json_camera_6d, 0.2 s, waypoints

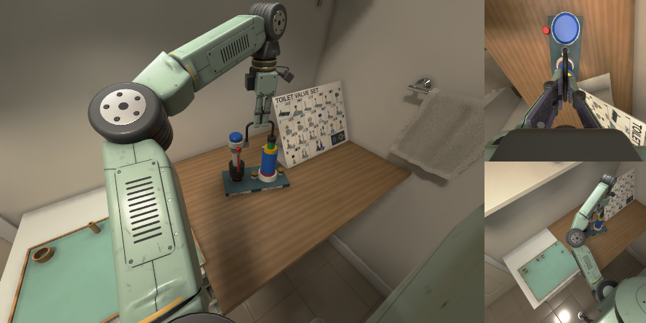R 56 -128 577, 0 76 65, -20 -63 75, 6. Base. Camera 1342, 0 -76 -64
{"arm": {"position": [0.056, -0.128, 0.577], "rotation": [-0.979, 0.135, -0.155, -0.205, -0.633, 0.747], "gripper": 0.006}, "base": [0.000, 0.000, 0.000]}

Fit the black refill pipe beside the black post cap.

{"arm": {"position": [0.056, -0.125, 0.580], "rotation": [-0.979, 0.134, -0.155, -0.205, -0.632, 0.747], "gripper": 0.006}, "base": [0.000, 0.000, 0.000]}
